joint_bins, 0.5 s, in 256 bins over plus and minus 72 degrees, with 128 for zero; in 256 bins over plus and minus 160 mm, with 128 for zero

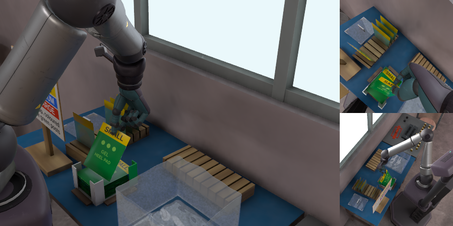R joints 35 37 69 114 -38 52 32, 377 151 161, -55 -11 -83, 76 35 -55, 0, tips 15 39 123, 16 54 124, 7 45 65, -10 42 57, -22 42 52. Torso joints 683. Base. Camera 51 -711 707, 43 77 -48, 87 -49 1

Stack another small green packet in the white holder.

128 121 128 135 129 125 136 1 128 128 128 128 128 128 128 128 128 128 128 128 128 128 128 128 128 128 128
